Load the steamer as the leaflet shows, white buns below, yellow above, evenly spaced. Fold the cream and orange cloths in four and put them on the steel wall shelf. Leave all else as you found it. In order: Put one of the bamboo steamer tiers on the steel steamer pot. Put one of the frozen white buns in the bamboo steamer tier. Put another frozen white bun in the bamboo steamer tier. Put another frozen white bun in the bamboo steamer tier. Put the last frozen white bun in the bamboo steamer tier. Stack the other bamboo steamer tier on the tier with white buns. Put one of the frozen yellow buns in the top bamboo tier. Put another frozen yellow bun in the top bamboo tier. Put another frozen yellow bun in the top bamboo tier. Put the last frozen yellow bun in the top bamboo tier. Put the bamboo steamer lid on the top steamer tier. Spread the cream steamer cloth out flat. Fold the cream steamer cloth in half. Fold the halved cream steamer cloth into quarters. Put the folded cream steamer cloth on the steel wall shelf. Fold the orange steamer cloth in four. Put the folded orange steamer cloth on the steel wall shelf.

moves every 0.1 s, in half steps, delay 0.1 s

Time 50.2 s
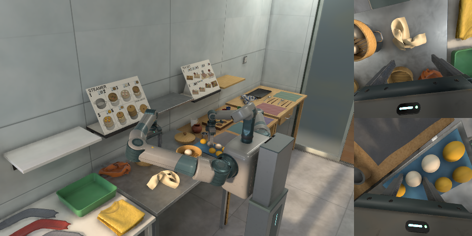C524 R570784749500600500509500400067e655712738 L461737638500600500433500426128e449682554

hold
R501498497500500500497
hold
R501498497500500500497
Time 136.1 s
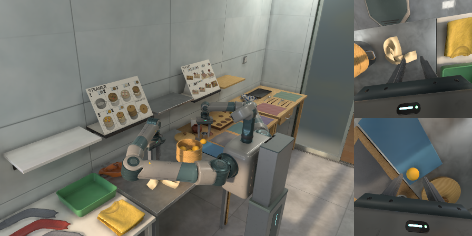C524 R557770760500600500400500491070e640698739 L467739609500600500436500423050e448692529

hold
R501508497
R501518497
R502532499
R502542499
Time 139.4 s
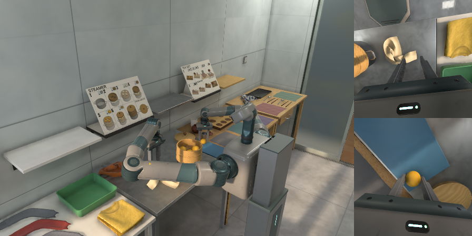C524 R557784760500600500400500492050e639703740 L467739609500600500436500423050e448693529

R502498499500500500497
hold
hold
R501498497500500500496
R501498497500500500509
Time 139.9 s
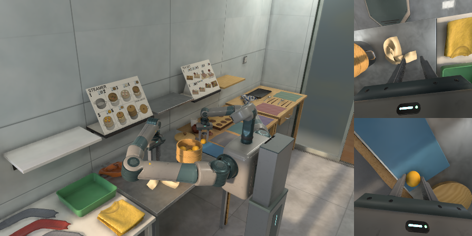C524 R557784760500600500400500492047e639703740 L467739609500600500436500423050e448693529

R501498497500500500497
R501498497500500500496
R501498497500500500509
R501498497500500500497
R500486500
R500466500502500499496
R499438498502498499509
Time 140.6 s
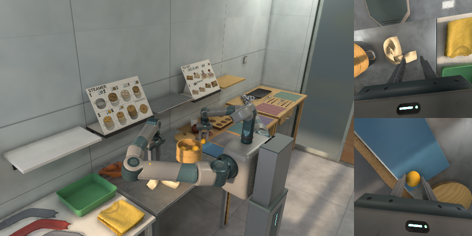C524 R557783760500600500400500492046e640703740 L467739609500600500436500423050e448693529

R500412494502498499497
R496394487500498500496
R493388477500500500509e490452495
R487390466499500498509e481446493
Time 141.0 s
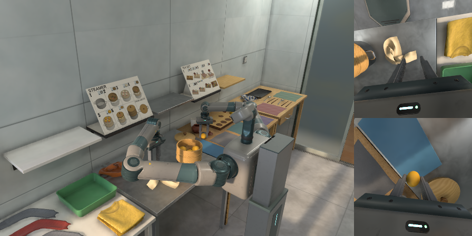C524 R557768759500600500400500491045e640698739 L467739609500600500436500423050e448693529

R483394459
R481396454
R480398450
R479400446
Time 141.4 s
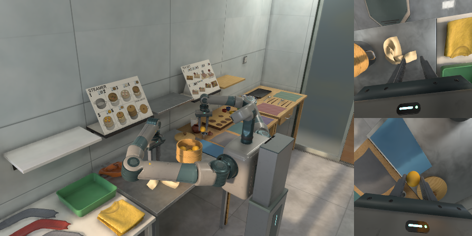C524 R554750752500600501400500491045e638689738 L467739609500600500436500423050e448693529

R477406440
R471418429e465454488
R465436417e460458487
R460456406e454464487
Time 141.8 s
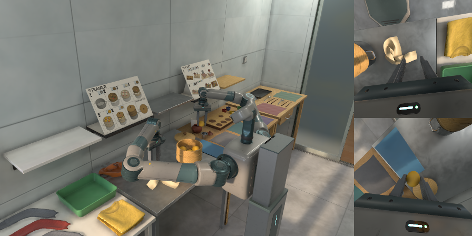C524 R548733739500600501400500491045e632679736 L467739609500600500436500423050e448693529

R458476400e448474489
R455490397e446480490
R456498394e442482489
R456498394e441482487
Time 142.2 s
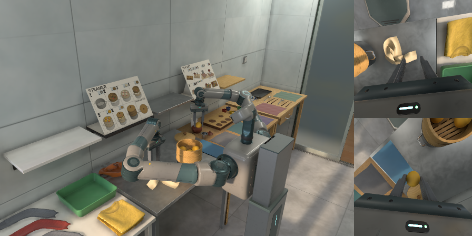C524 R541730724501600501400501491045e625675734 L467739609500600500436500423050e448693529

R456498394e436482484
R456498394e433482481
R456498394e430482478
R456498394e427480475
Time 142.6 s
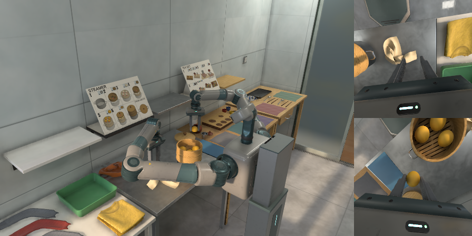C524 R533730706501600501400501491045e615672731 L467739609500600500436500423050e448693529

R457498396
R458502400
R463506409
R471516429
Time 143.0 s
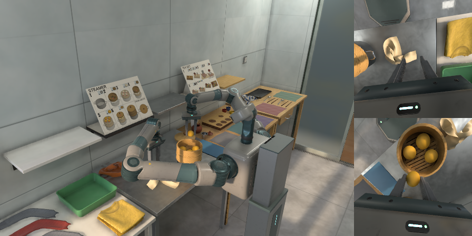C524 R524731686501600501400501491045e599667725 L467739609500600500436500423050e448693529

R484526457
R494528481
hold
hold
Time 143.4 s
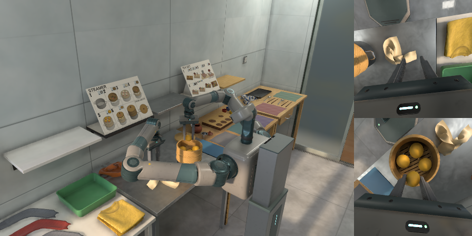C524 R521735681501600500400501491045e594668724 L467739609500600500436500423050e448693529

hold
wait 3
R505500503
hold
hold
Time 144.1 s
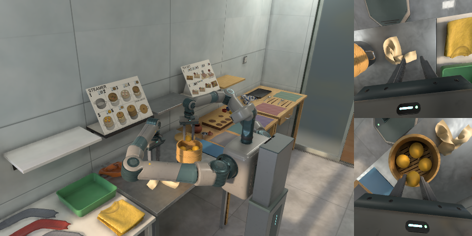C524 R521735681501600500400501491045e594669724 L467739609500600500436500423050e448693529

hold
hold
R502506499
R502516499
R504530499
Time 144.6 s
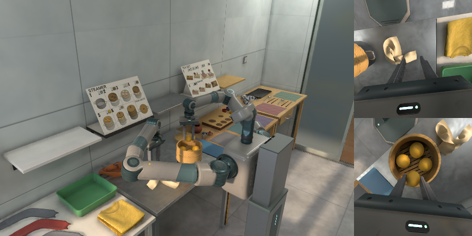C524 R522736681501600500400501491045e594669724 L467739609500600500436500423050e448693529

R504538499
R504544499499500503500e498520507
R502544499
R502540499
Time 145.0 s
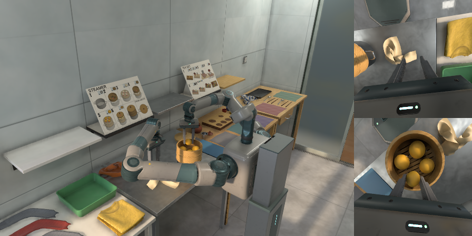C524 R522744681500600500400500491045e594673726 L467739609500600500436500423050e448693529

R504536499
R504530499
R502522499
hold
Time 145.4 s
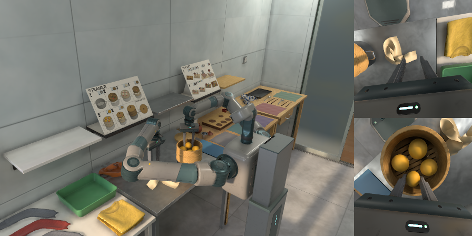C524 R522749681500600500400500491045e593675726 L467739609500600500436500423050e448693529

R503504501
hold
hold
R502498499500502500514
hold
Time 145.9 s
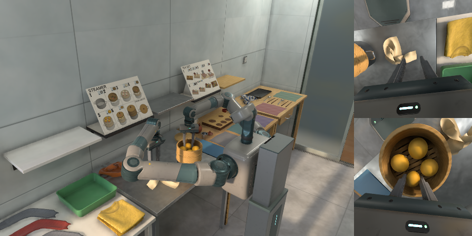C524 R522750681500600500400500491045e593676727 L467739609500600500436500423050e448693529

hold
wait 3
R504488499
R504474499
R503456501
